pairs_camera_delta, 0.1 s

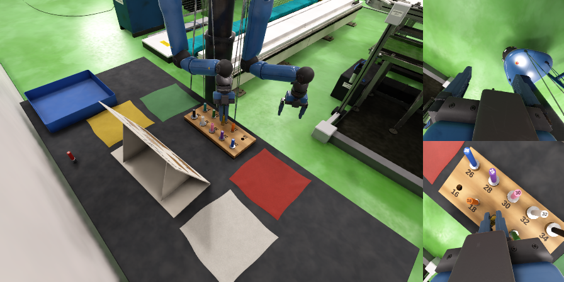R 56 -107 1055, 0 93 37, -100 2 -6, 13. L 401 -139 1147, -3 66 75, -98 -17 11, 94. Base. Camera 786, 3 -66 -75

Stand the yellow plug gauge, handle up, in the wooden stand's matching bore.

R: position x=+0 y=+4 z=+4 grip=-13 | L: position x=+0 y=+0 z=+0 | base forward=+0 left=+0 turn_left=+0.0
